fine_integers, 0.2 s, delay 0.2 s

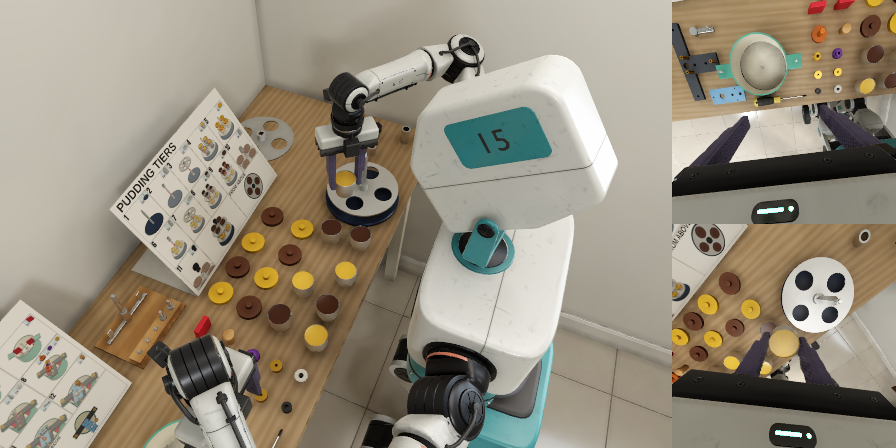R 401 -232 185, 0 1 -100, -77 -64 -1, 51. L 346 379 262, 0 0 -100, 0 -100 0, 128. Base. Camera 110 541 1123, 22 -55 -80, -92 -38 1
40059,-23235,18545,-28341,13371,14,5136,34602,37945,26154,31402,-3,-6,12800,0,0,0

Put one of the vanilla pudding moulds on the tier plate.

39644,-31164,24397,-28401,13411,16,4145,34600,37952,26157,31413,-2,-2,12800,1,6,5
